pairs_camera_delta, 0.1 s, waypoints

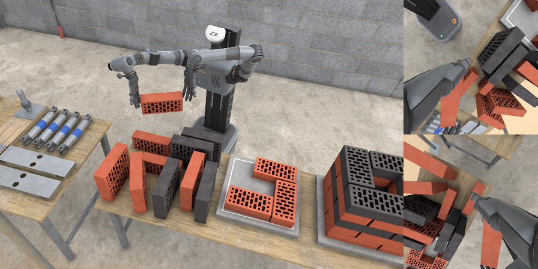R -318 -199 1582, 76 64 4, -44 47 77, 27, tips 58 103 74, 33 140 100, 6 153 101, -23 151 87. L -107 -234 1626, -49 82 -28, -12 -39 -91, 28, tips 58 -103 74, 33 -143 96, 6 -153 101, -22 -146 95. Base. Camera 1455, 5 -69 -72

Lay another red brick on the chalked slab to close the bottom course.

R: position x=+17 y=-3 z=-7 rotation rx=+1.9 ry=+5.5 rz=-0.2 grip=-2 thumb thumb_x=+0 thumb_y=+0 thumb_z=+0 index index_x=+0 index_y=-1 index_z=+0 middle middle_x=+0 middle_y=+1 middle_z=-1 ring ring_x=+4 ring_y=-31 ring_z=+29 | L: position x=-7 y=-2 z=-11 rotation rx=+0.3 ry=-6.8 rz=+1.2 grip=-1 thumb thumb_x=+0 thumb_y=+0 thumb_z=-1 index index_x=+0 index_y=+0 index_z=+0 middle middle_x=+0 middle_y=+0 middle_z=+0 ring ring_x=+3 ring_y=+31 ring_z=+24 | base forward=+4 left=+0 turn_left=+1.5
